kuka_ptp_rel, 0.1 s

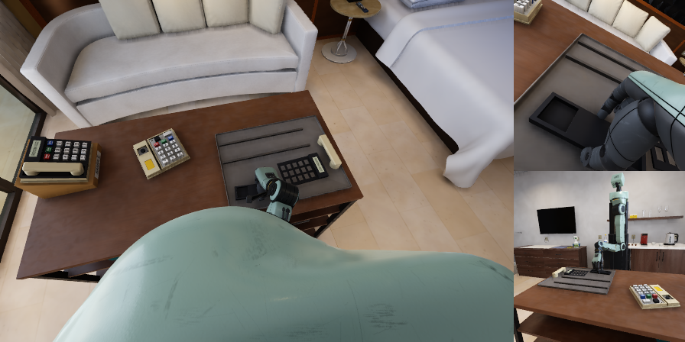R joints 40 -11 116 24 -75 -24, 447 -161 824, 6 16 -99, 98 -22 2, 34, tips 20 18 148, 20 90 150, 8 52 82, -13 49 73. Torso joints 683. Base. Head -20 60. Camera 91 -23 1646, 46 -17 -87, -35 -94 0

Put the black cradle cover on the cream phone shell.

PTP_REL {A1 0.02, A2 0.01, A3 0.15, A4 0.00, A5 -0.15, A6 0.05}
GRIP(19.1)
SET_middle({middle_x 0.0, middle_y -0.1, middle_z -1.3})
SET_ring({ring_x 0.0, ring_y 0.0, ring_z -1.0})
